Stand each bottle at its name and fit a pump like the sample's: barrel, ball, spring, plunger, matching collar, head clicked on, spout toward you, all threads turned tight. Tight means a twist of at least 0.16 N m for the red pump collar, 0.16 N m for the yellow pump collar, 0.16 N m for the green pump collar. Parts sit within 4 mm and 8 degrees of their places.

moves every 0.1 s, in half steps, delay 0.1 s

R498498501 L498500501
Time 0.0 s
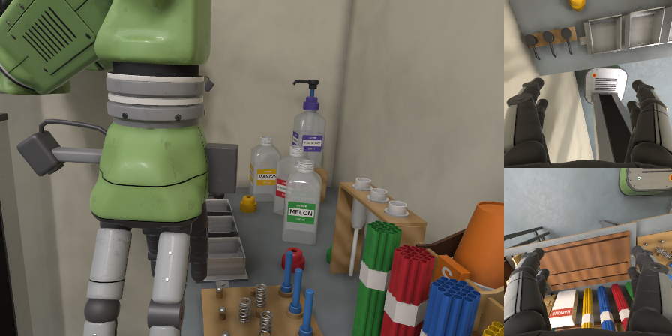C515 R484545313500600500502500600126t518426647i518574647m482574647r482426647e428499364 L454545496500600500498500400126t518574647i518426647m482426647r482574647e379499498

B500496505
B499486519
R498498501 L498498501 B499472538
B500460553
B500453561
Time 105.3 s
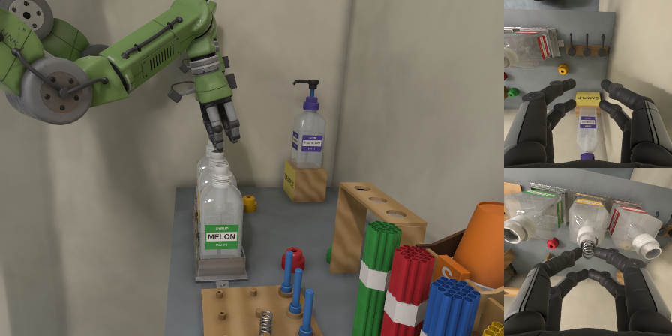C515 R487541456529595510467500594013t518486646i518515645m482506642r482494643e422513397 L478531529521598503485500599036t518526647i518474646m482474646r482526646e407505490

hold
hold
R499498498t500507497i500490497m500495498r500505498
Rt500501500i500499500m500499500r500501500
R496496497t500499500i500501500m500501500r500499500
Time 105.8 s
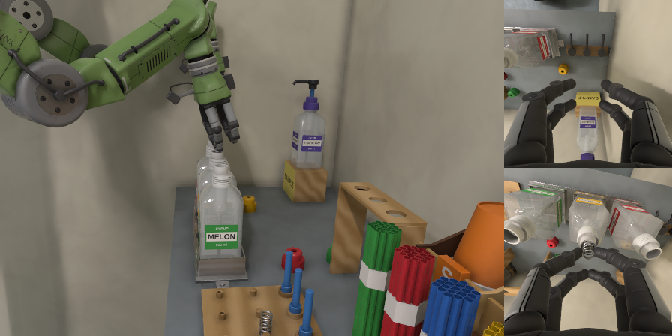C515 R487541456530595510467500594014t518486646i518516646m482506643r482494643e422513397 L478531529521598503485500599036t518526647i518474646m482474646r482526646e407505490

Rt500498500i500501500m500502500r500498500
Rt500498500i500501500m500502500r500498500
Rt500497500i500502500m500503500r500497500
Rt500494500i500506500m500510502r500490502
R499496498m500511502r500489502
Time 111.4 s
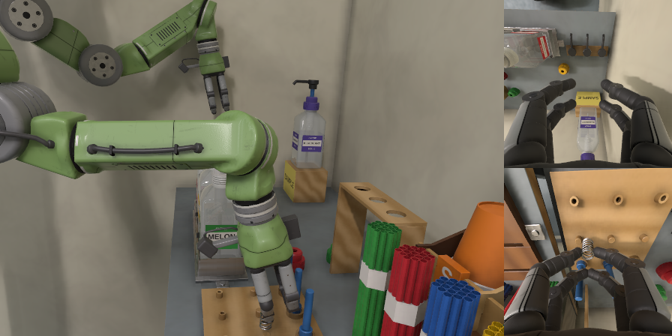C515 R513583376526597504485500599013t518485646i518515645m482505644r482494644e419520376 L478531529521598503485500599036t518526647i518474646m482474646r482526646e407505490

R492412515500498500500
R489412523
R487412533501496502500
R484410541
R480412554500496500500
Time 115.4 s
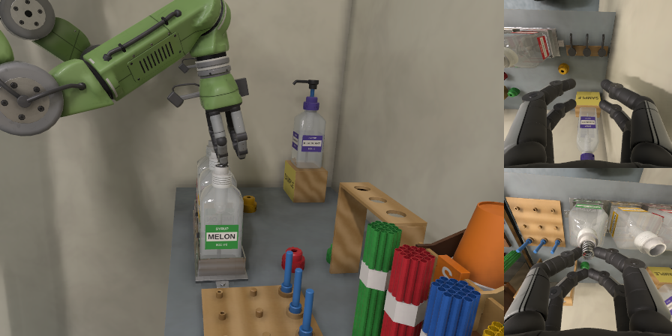C515 R491541428522597506476500597013t518486646i518515646m482505644r482494644e419514386 L478531529521598503485500599036t518526647i518474646m482474646r482526646e407505490

hold
hold
hold
Rt500507498i500490497m500493497r500507497
R499498498t499500500i500499500m500499500r500501500
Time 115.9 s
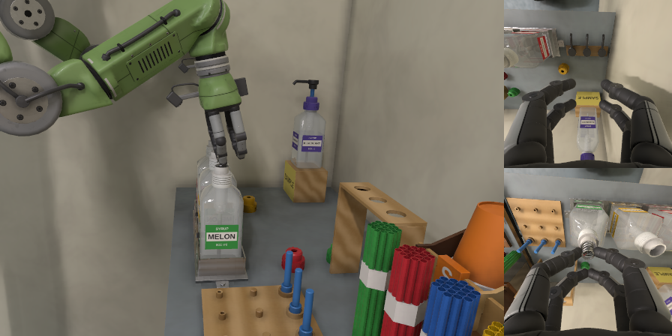C515 R491541427522597506476500597014t518486646i518515646m482505644r482494644e419514386 L478531529521598503485500599036t518526647i518474646m482474646r482526646e407505490

Rt500499500i500501500m500501500r500499500
Rt500499500i500501500m500501500r500498500
R497498499t501498499i500502499m500502499r500498499
Rt500497500i500502500m500502500r500498500
Rt500493500i500507500m500512501r500488501
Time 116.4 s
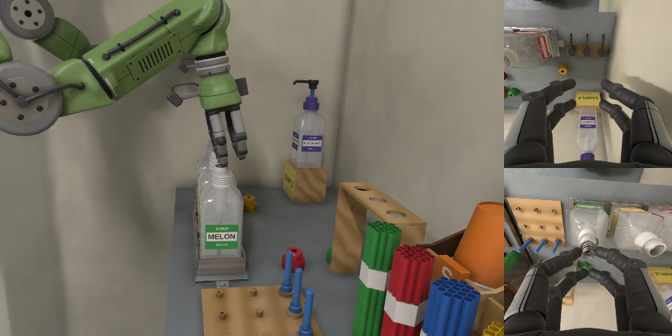C515 R491541427522597506476500597019t518483646i518518646m482508644r482492644e419514386 L478531529521598503485500599036t518526647i518474646m482474646r482526646e407505490

R499496498m500513502r500487502
R498482496t500497500i500503500m500512501
R502468495t500503500i500497500m500503501r500498501
R512472488499500498500t500502500m500497500r500503500
R526490476501500497500t500505498i500491497m500489497r500510497
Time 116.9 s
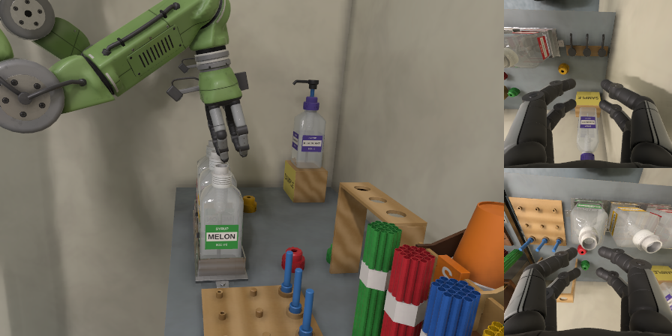C515 R492537427523597506476500597027t518479646i518522646m482520646r482480646e421512387 L478531529521598503485500599036t518526647i518474646m482474646r482526646e407505490

R546520462500500496500t500502500i500498500m500499500r500501500
R562548450502500495500t500504500i500494499m500496499r500505499
R570570443503500492500t500499502i500502502m500505502r500496502
R573580440502500490500t500501500i500497500m500498500r500502500
R572584438502500490500t500499500i500503501m500504501r500496501
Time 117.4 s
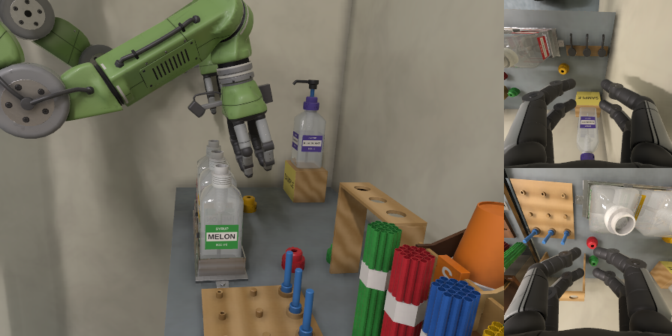C515 R507548415527596507476500597018t518482646i518516646m482516646r482485646e424516384 L478531529521598503485500599036t518526647i518474646m482474646r482526646e407505490

R570582439504500489500
R558570450502500490500m500503501
R542552464501500493500
R523528480
R507510492
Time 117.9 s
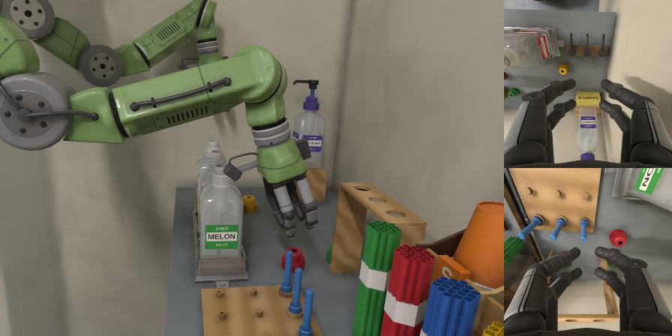C515 R523566403532594509475500597021t518482646i518518647m482519647r482482646e428517381 L478531529521598503485500599036t518526647i518474646m482474646r482526646e407505490

hold
hold
hold
hold
R498518501e500514500
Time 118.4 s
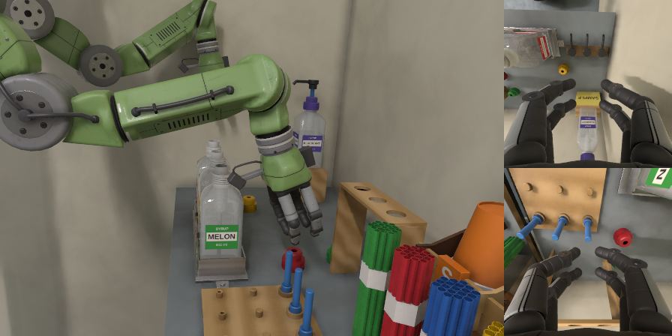C515 R523566403533594508476500597021t518482646i518518647m482519647r482482646e428518381 L478531529521598503485500599036t518526647i518474646m482474646r482526646e407505490

R498538501t500502500i500497500m500497500r500502500
R497548499t500504500i500495500m500495500r500504500
R499542498m500495500r500504500
R497528499t500504500i500495500m500495500r500504500
R497508499501502497500t500504500i500495500m500495500r500504500
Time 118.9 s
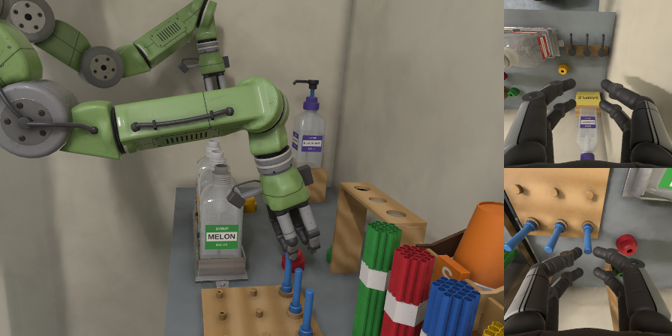C515 R523576403532594508476500597013t518485646i518514647m482514647r482485646e427520381 L478531529521598503485500599036t518526647i518474646m482474646r482526646e407506490

Rt500504500i500495500m500495500r500504500
R499498498500500500500t500499500i500500499m500494500r500505500
Ri500500499m500494500r500505500
Rm500495500r500505500
Rr500505500
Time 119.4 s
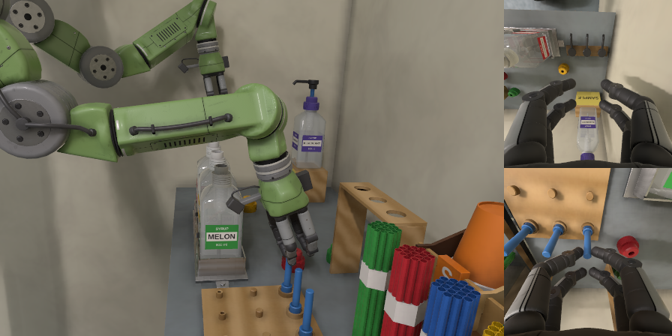C515 R523576403533594508476500597011t518486647i518513646m482507647r482492647e427520381 L478531529521598503485500599036t518526647i518474646m482474646r482526646e407506490

Rt500504499i500494498m500494497r500505498
R497494499t500511496i500485494m500484492r500514493
R497480499t500517493i500477489m500476486r500522487
R497462504t500517492i500477488m500476485r500523486
R496448515i500477488m500476486r500523487
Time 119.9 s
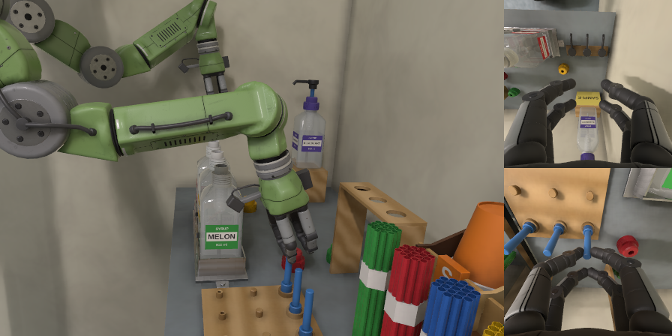C515 R523574403533594508476500597006t518488646i518510646m482504646r482494646e427520381 L478531529521598503485500599036t518526647i518474646m482474646r482526646e407506490

R491438531500498500500
R482432555500494500500
R473426578500494500500
R467426592500492500500
R462432596500492500500
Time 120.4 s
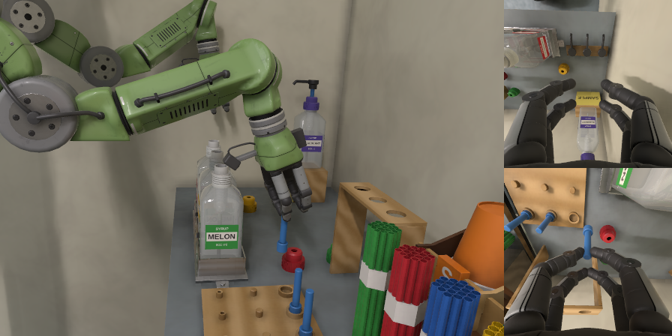C515 R519556417533594509473500596006t518489646i518510646m482504646r482494646e428518386 L478531529521598503485500599036t518526647i518474646m482474646r482526646e407506490

R459436598501492502500
R455438600501492502500
R452440597501492502500
R449442596500490500500
R447444597500490500500
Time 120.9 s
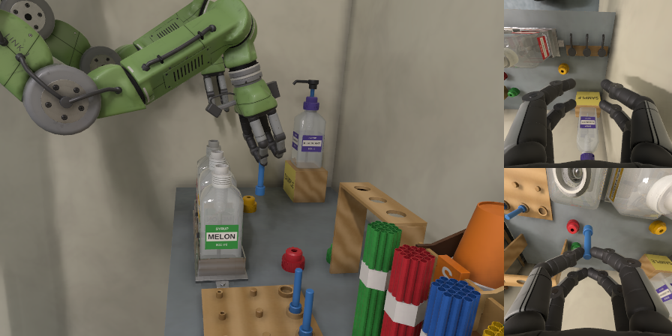C515 R507540443532594511466500594006t518489646i518510646m482504646r482494646e430513396 L478531529521598503485500599036t518526647i518474646m482474646r482526646e407506490

R444444599501492502500
R442446595501494502500
R441448593503494501500
R438450592
R439454590
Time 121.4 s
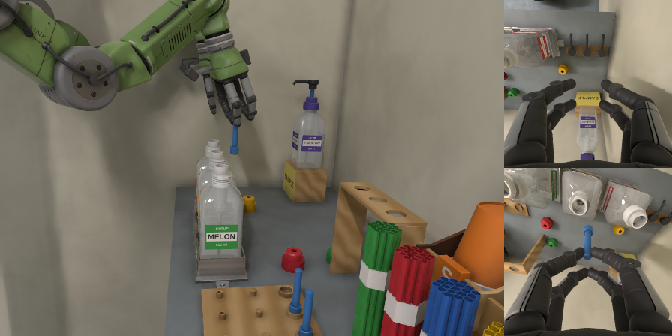C515 R492526469531594514460500592006t518489646i518510646m482504646r482494646e430505411 L478531529521598503485500599036t518526647i518474646m482474646r482526646e407506490

R447460575500500500500
R459470553
R477484527
hold
hold
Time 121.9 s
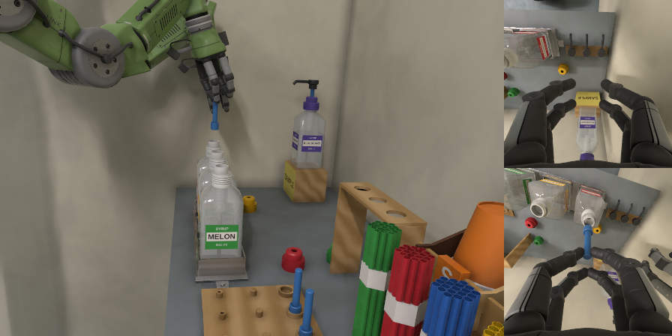C515 R482518485532594513460501592006t518489646i518510646m482504646r482494646e429500419 L478531529521598503485500599036t518526647i518474646m482474646r482526646e407506490

R500498496
hold
hold
R497514499
R495530498499500498500
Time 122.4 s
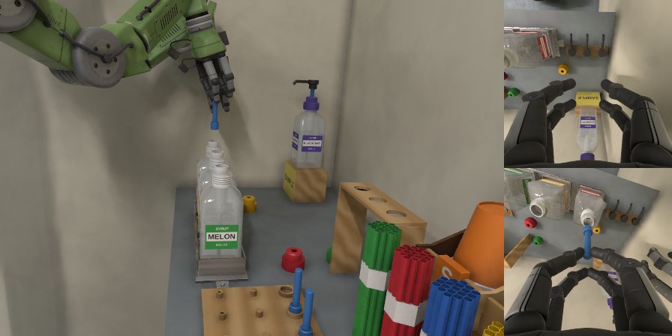C515 R482519484531594514460500592006t518489646i518510646m482504646r482494646e429501419 L478531529521598503485500599036t518526647i518474646m482474646r482526646e407506490

R495542498
R496544497
R498544496
R498542496
R498538496
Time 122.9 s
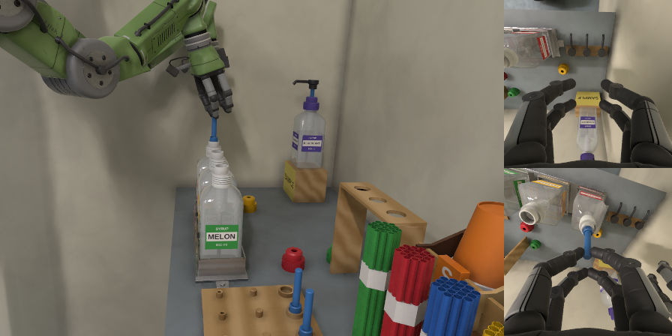C515 R482530485532594513460501592006t518489646i518510646m482504646r482494646e427506416 L478531529521598503485500599036t518526647i518474646m482474646r482526646e407506490

R496530497
R498516496
R499504498
hold
hold
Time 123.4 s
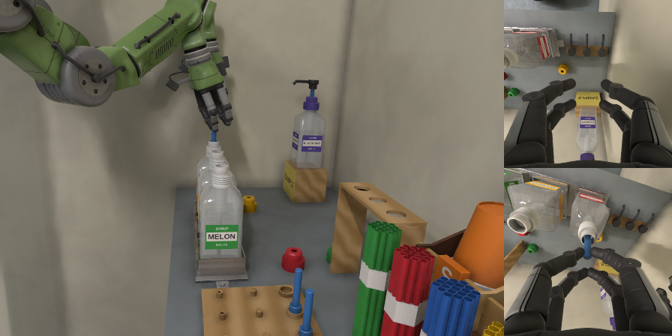C515 R482536485532594513460501592006t518489646i518510646m482504646r482494646e426508415 L478531529521598503485500599036t518526647i518474646m482474646r482526646e407506490

R498496496t500512495i500482492m500482490r500517491
Rt500504498i500494497m500494497r500506497
Rt500499500i500501500m500501500r500499500
Rt500499500i500501500m500501500r500499500
Rt500498500i500501500m500501500r500499500
R499494498t500498500i500502500m500502500r500498500
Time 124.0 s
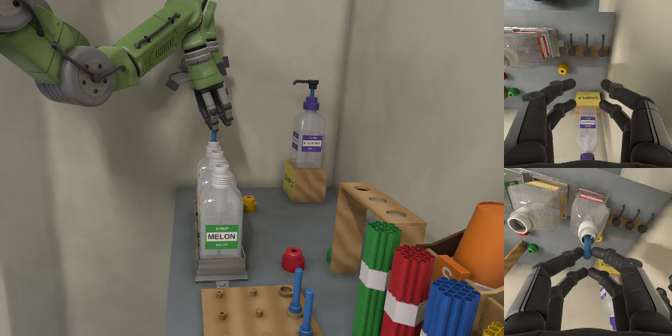C515 R482535484532594513460501592010t518487646i518513646m482506647r482492646e426508415 L478531529521598503485500599036t518526647i518474646m482474646r482526646e407506490

R499478498t500494500i500506500m500507500r500493500
R498462496t500493500i500507500m500513500r500489500
R502458490t500495500
R507464477t500501500i500501500m500506500r500495500
R520480450500502500500t500502500
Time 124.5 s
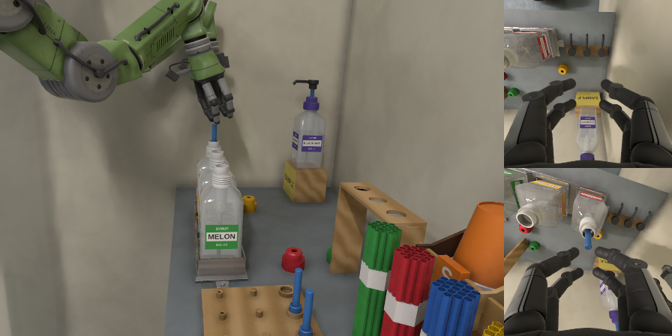C515 R482528483532594513460501592024t518479646i518519646m482518647r482482646e427505416 L478531529521598503485500599036t518526647i518474646m482474646r482526646e407506490

R533496426500504500500
R543514406500504500500
R546528393500504500500
R549536390500506500500
R549540391500506500500
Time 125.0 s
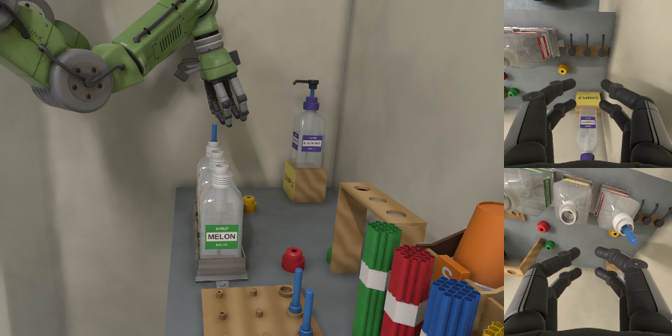C515 R492531461532594513462500593021t518481646i518518646m482519647r482482646e427511401 L478531529521598503485500599036t518526647i518474646m482474646r482526646e407506490

R548544392498506501500
R546548393498508501500
R546548393499508498500
R546548393499506498500
R544550394500506500500
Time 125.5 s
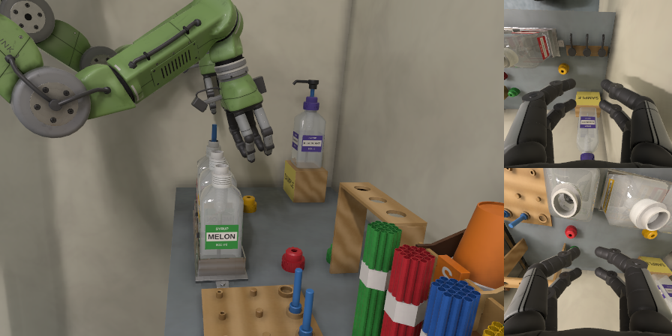C515 R506543433533594511468500595021t518481646i518518646m482519647r482482646e425517388 L478531529521598503485500599036t518526647i518474646m482474646r482526646e407506490

R545550396500508500500
R544552394499508498500
R544552394499506498500
R545552396499506498500
R542550399
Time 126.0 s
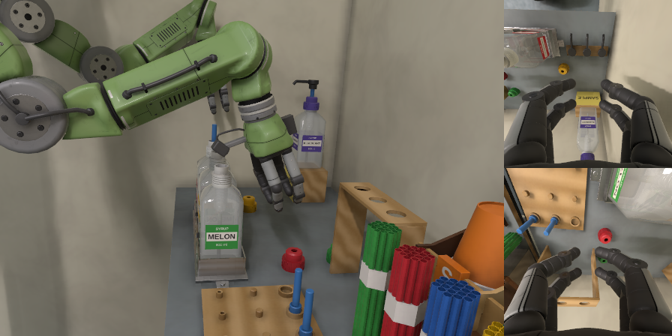C515 R518558405533594510473499596021t518481646i518518646m482519647r482482646e426519381 L478531529521598503485500599036t518526647i518474646m482474646r482526646e407506490

R533540417500504500500
R525530437
R512514465
R501504488
R498498501
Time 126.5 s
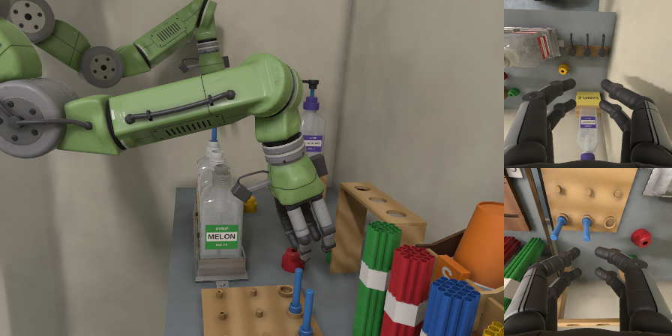C515 R525566388533594509476499597021t518481646i518518646m482519647r482482646e428519378 L478531529521598503485500599036t518526647i518474646m482474646r482526646e407506490

hold
hold
hold
hold
R498498501
hold
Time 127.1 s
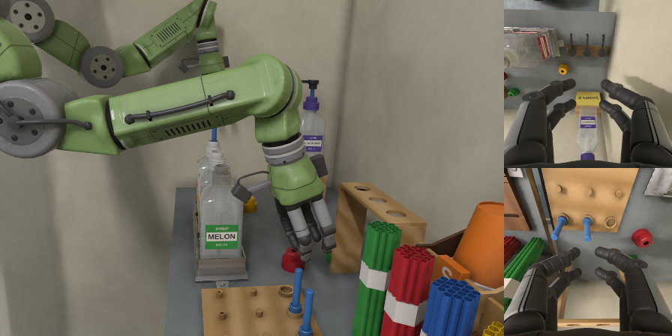C515 R525566389533594509476499597021t518481646i518518646m482519647r482482646e428519378 L478531529521598503485500599036t518526647i518474646m482474646r482526646e407506490

hold
hold
R499520498
R499540498t500502500i500498500m500497500r500502500
R499548498499500498500t500504500i500496500m500495500r500504500
R497544499t500504500m500495500r500504500
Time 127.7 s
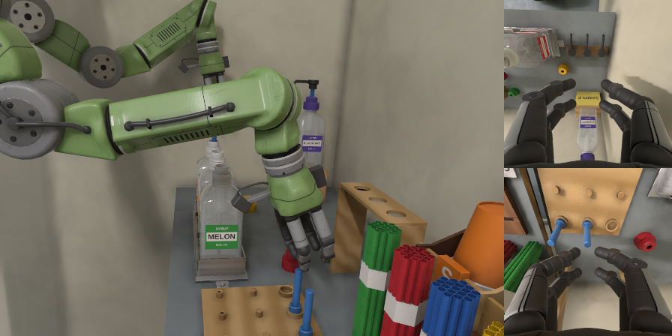C515 R526573389533594509476500597018t518483646i518517646m482516647r482483646e428520378 L478531529521598503485500599036t518526647i518474646m482474646r482526646e407506490

R497528499t500504500i500496500m500495500r500504500
Rt500504500i500496500m500495500r500504500
Rt500504500i500496500m500495500r500504500
Rt500502500i500499500m500495500r500504500
Rt500499500i500501500m500495500r500504500
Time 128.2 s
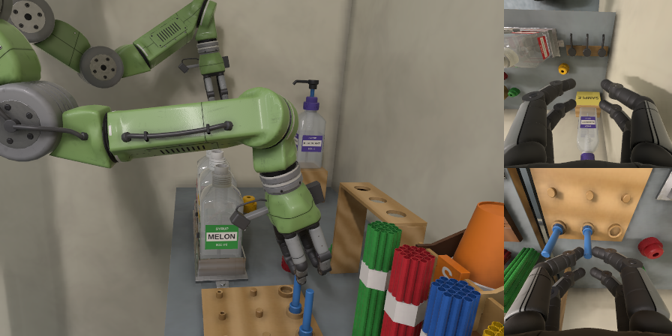C515 R525576389534594509476500597010t518488647i518513647m482509647r482489646e427520378 L478531529521598503485500599036t518526647i518474646m482474646r482526646e407506490

Rm500495500r500504500
R498496501r500505500
R498480501r500505500
R498460501t500505499i500494498m500494497r500505498
R494444514t500511496i500484494m500484492r500514493
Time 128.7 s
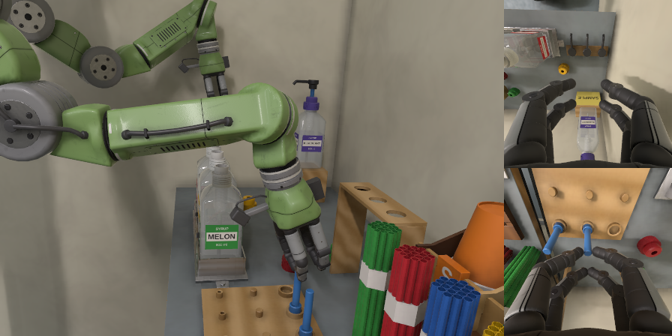C515 R525572389534594509476500597010t518487646i518513646m482506647r482493647e427520378 L478531529521598503485500599036t518526647i518474646m482474646r482526646e407506490

R486436531498498501500t500504500i500496500m500498499r500503499
R477426553498494501500t500502501i500499502m500499500
R469420573501492502500t500502501i500500502r500503500
R462420585501492502500t500504501i500497501
R458422592500490500500t500503499i500495498m500492497r500507497
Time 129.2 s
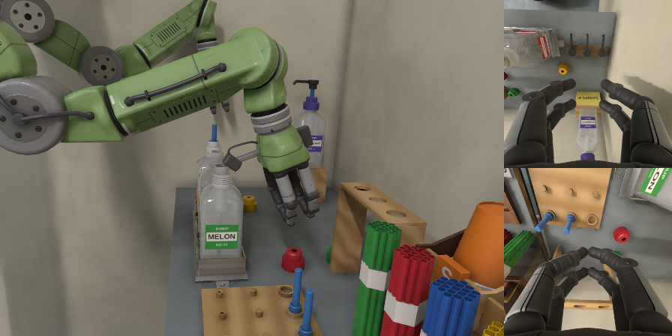C515 R519553404533594510471500596000t518494647i518508647m482507648r482493647e427518381 L478531529521598503485500599036t518526647i518474646m482474646r482526646e407506490

R453428594500490500500t500510495i500485493m500483492r500517492
R448432594501490502500t500505497i500493496m500491496r500509496
R444434594501490502500t500503499i500495498m500493497r500507497
R442436595501490502500m500494497
R439438594501492502500i500495498
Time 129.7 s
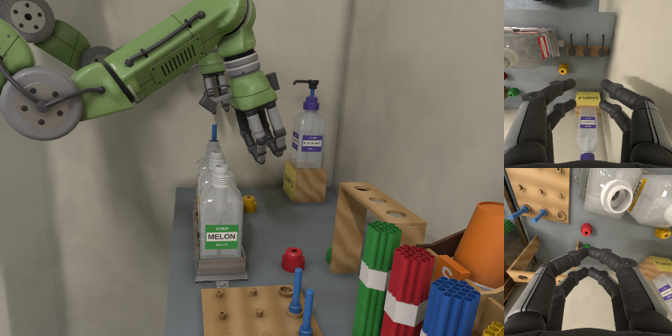C515 R505535429532594512463501593000t518494647i518507646m482506647r482494647e427515389 L478531529521598503485500599036t518526647i518474646m482474646r482526646e407506490

R436440593501492502500t500503498m500494497r500506497
R432442593
R434446588m500494497
R445454574
R459466553i500496498m500495497
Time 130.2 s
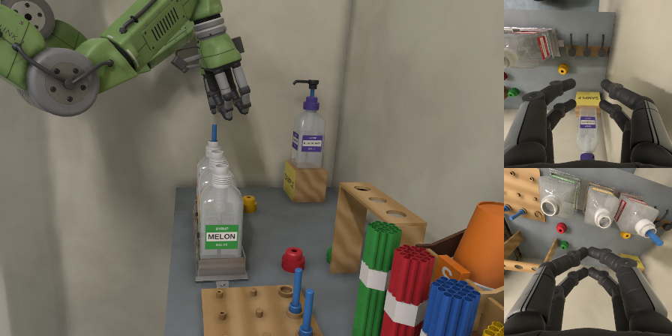C515 R489521453532594513460501592000t518494646i518507646m482506647r482494647e426508400 L478531529521598503485500599036t518526647i518474646m482474646r482526646e407506490

R477482527e497480512 Le503502501
R492492506t500502499r500505498
hold
hold
hold
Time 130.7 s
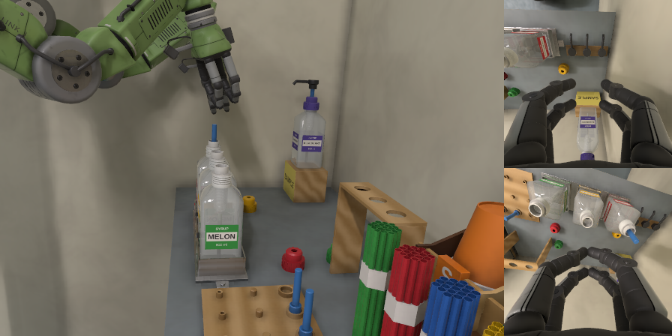C515 R486518457531594513460500592000t518494646i518506646m482506647r482494647e426505401 L478531529521598503485500599036t518526647i518474646m482474646r482526646e408506490

Rm500495498
hold
R498500496r500504498
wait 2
Rm500496498
hold
R502504490t500501499i500498499m500498498r500502498
R508514476t500495500i500504500m500505500r500495500
R520528455500502500500t500489500i500511500m500512500r500487500
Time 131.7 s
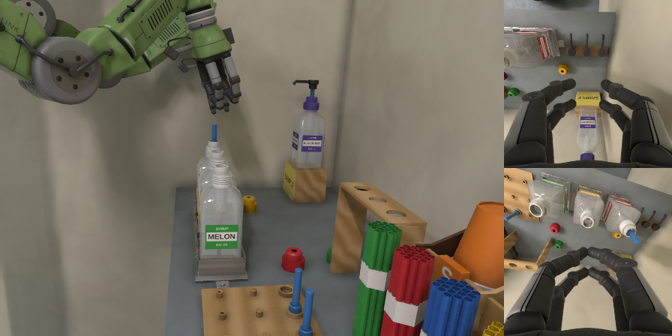C515 R487519455531594514460500591000t518493646i518507646m482507646r482494646e425506400 L478531529521598503485500599036t518526647i518474646m482474646r482526646e407506490

R534544432500504500500t500488501i500513501m500514501r500485501
R545556418502506499500i500510501r500489501
R549564409502508499500m500505500r500495500
R551566404499508498500t500499500i500501500m500501500r500499500
R551564404499508498500m500499500r500501500
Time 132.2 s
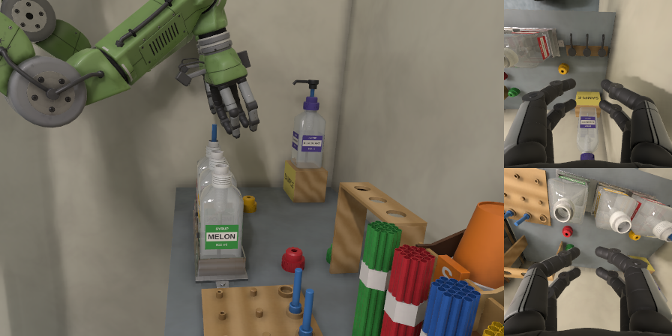C515 R498533436532594513464499593023t518481647i518519647m482521647r482479647e423514389 L478531529521598503485500599036t518526647i518474646m482474646r482526646e408506490

R551564404500510500500
R551564404500510500500
R551564404499510498500t500501500m500499500r500501500
R552562406499508498500
R552562406499508498500m500499500r500501500
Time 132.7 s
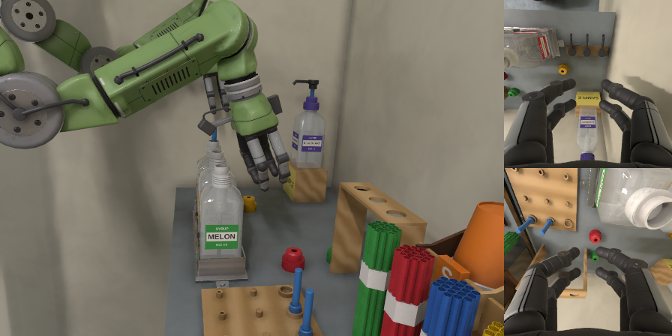C515 R512551411532594510472499596022t518481647i518519647m482520647r482481647e423518382 L478531529521598503485500599036t518526647i518474646m482474646r482526646e407506490

R554562405499506498500
R547554415499504498500
R536542433
R523528456
R510510480
